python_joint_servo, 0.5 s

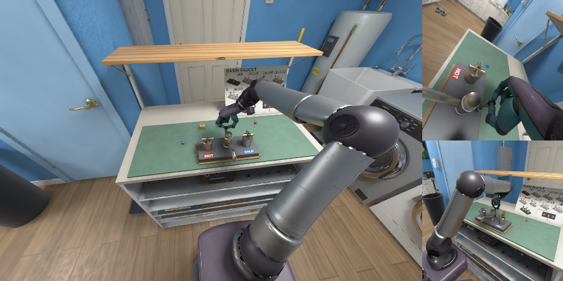R joints 52 33 57 84 9 66 -78, 538 0 120, 0 0 -100, 30 95 0, 3, tips 17 33 106, 18 59 108, 7 45 63, -10 42 56, -22 42 51. Torso joints 553. Base. Head -7 46. Camera 21 142 580, 69 -9 -72, -13 -99 0
arm.servo_j([0.908, 0.575, 0.992, 1.470, 0.161, 1.147, -1.362])
arm.gripper.move(0.003)
arm.move_thumb(0.017, 0.033, 0.106)
arm.move_index(0.018, 0.059, 0.108)
arm.move_middle(0.007, 0.045, 0.063)
arm.move_ring(-0.010, 0.042, 0.056)
arm.move_little(-0.022, 0.042, 0.051)
torso.move(0.553)
base.move(0.000, 0.000, 0.000)
head.move(-0.130, 0.800)

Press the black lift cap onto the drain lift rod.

arm.servo_j([0.912, 0.562, 0.996, 1.453, 0.167, 1.174, -1.353])
arm.gripper.move(0.000)
arm.move_thumb(0.020, 0.047, 0.099)
arm.move_index(0.021, 0.043, 0.099)
arm.move_ring(-0.010, 0.043, 0.056)
arm.move_little(-0.021, 0.041, 0.052)
